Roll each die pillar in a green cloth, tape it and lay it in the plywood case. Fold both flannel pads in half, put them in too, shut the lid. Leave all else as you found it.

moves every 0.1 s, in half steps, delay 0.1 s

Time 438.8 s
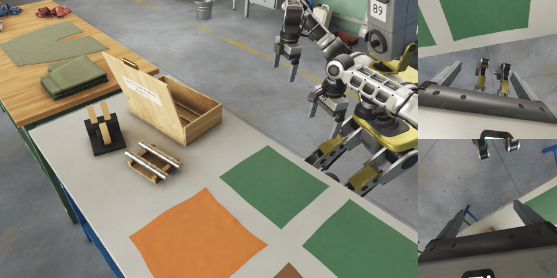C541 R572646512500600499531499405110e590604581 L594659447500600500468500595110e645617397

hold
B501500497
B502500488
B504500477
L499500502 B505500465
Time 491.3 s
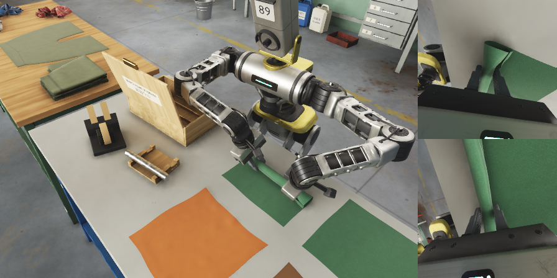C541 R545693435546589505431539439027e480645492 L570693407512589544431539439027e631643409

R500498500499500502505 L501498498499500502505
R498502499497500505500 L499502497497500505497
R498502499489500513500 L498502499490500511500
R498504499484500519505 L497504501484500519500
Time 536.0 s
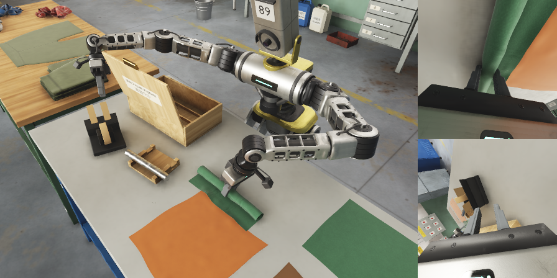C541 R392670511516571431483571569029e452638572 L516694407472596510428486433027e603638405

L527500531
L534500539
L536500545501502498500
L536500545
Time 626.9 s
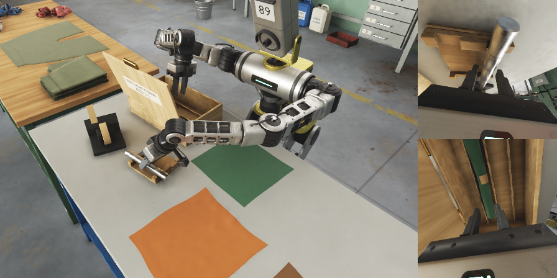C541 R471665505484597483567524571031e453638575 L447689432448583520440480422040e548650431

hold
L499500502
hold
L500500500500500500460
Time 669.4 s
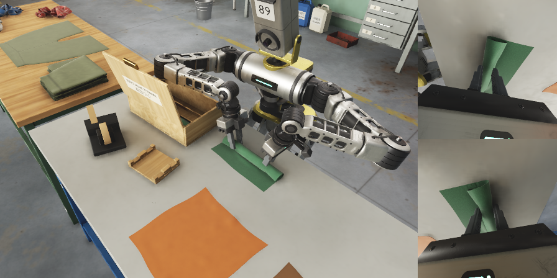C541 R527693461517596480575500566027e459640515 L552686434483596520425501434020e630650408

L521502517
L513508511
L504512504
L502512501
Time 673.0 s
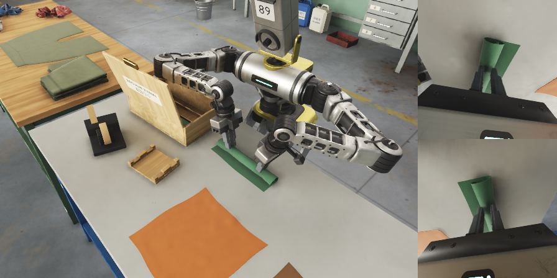C541 R521689456517597480575500566016e459640515 L545689428483596520425501434016e624652406

R485500486e499498502 L484500488
R485502486e499498502 L486502488
R486502488e499498502 L487502487
R486504488 L487502487
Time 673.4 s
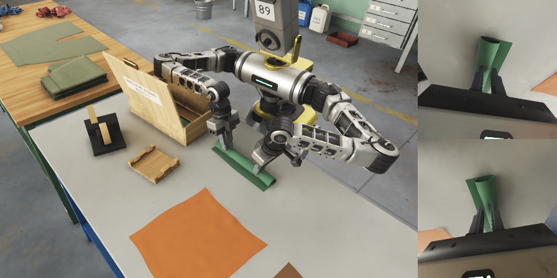C541 R518689453517597481575500566016e459640516 L542689425483596520425501434016e621652405

R485504486 L485504486
R485506486 L486504488
R487508487 L486504488
R486508488 L487506489
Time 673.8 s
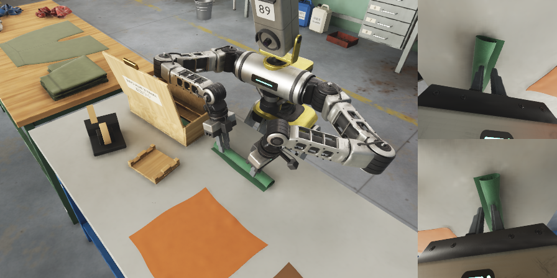C541 R515689450517597480575500566016e459640516 L539689422483596520425501434016e619652405

L493506492
L497506496
hold
R500508500
L500504500
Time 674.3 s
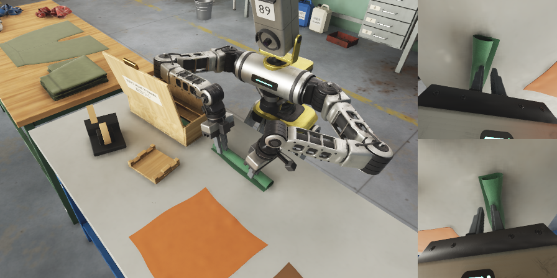C541 R513689449517596480575500566016e459640516 L537689421483596520425501434016e617652405

L502494501
R500508500 L504484504
L517484515e515486501
L530490526
L536496531
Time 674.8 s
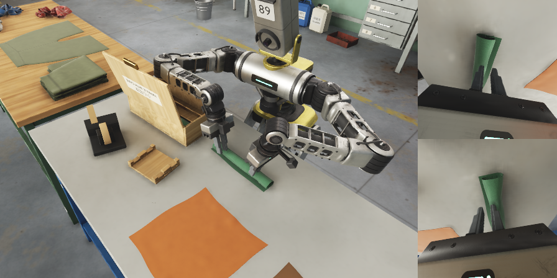C541 R513689449518596480575500566016e459640516 L539687422483597520425501434016e618651405

L534502530
L522510520
L508516506
L500514500
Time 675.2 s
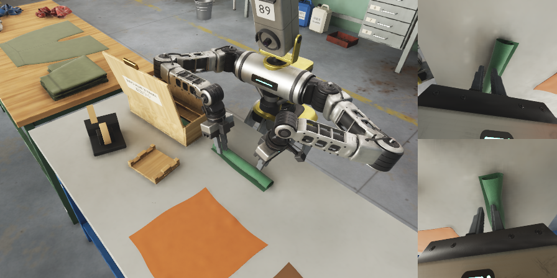C541 R513689449517596480575500566016e459640516 L546687428483596520425500434016e624651406

R500506500 L500510500
R502496501 L500506500
R504486504
R518484513
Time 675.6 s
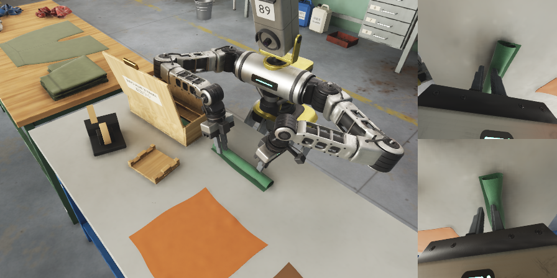C541 R513688449517597481575500566016e459640516 L546689428483596520425501434016e625651406

R530490526
R538498532
R534504530
R522510520
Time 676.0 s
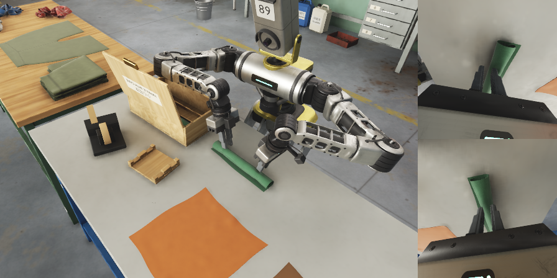C541 R518686454517597480575500566016e459638516 L546689428483596520425501434016e625651406

R508514506
R502514501
R498510499
R494504495 L496502496
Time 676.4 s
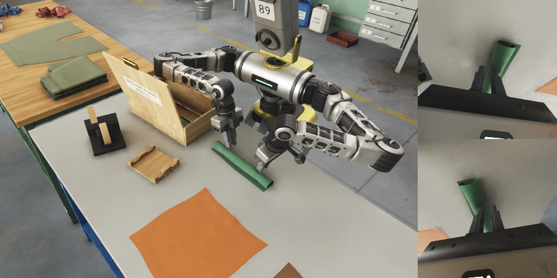C541 R521689456517597480575500566016e459639515 L546689428483596520425501434016e625651406

R489502490 L489500490
R486502488e497496505 L487502487
R486502488 L487502487
R487504487 L486502488
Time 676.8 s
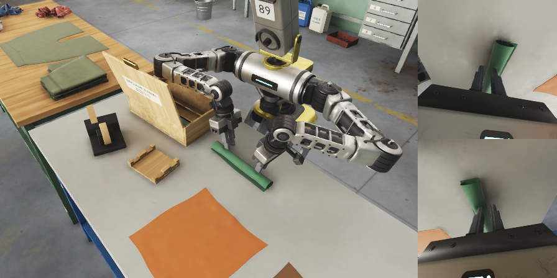C541 R520689455517596480575500566016e459639516 L544689427483596520425501434016e623652406

R487504487 L486502488
R486504488 L487502489
R486504488 L488504488
R486504488 L487504487
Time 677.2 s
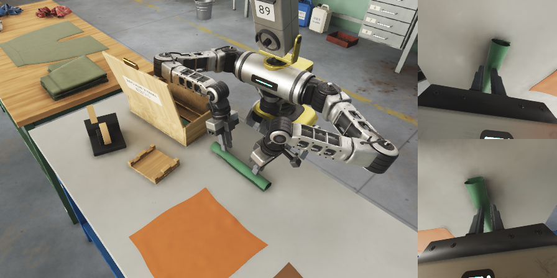C541 R517689452517597480575500566016e459639516 L541689424483596520425501434016e620652405

R486504488 L487504487
R486506488 L486506488
R486508488 L487506489
R486506488 L487504489
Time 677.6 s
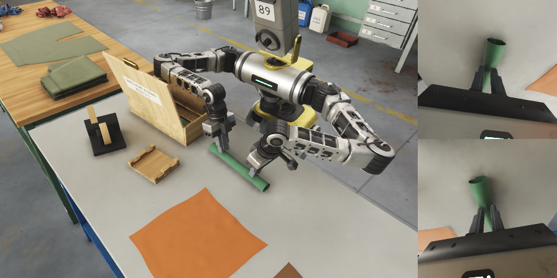C541 R514689450517597480575500566016e459640516 L538689422483596520425501434016e618652405

R487502489 L487500489
R488500488 L487498489
R487500487 L487498487
R487500487 L487500487
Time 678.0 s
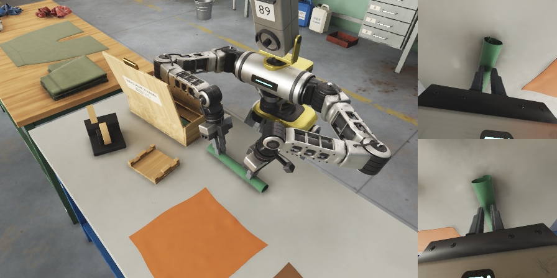C541 R511689447517597481575500566016e459641515 L536689419483596520425501434016e615652404

R487502487 L486500488
R487502489 L487500489
R487502489 L487502487
R487502489 L486502488
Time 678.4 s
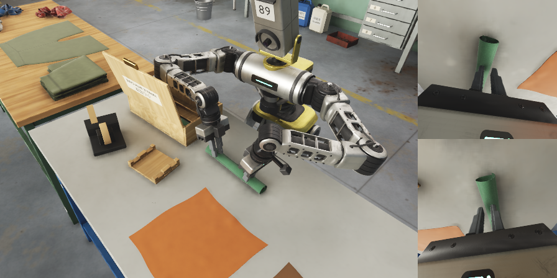C541 R508689445517597480575500566016e459641515 L533689417483596520425501434016e612652404

R486504488 L486502488
R486504488 L487502489e492490498
R486504488 L487502489e494490499
L493502492e496498500
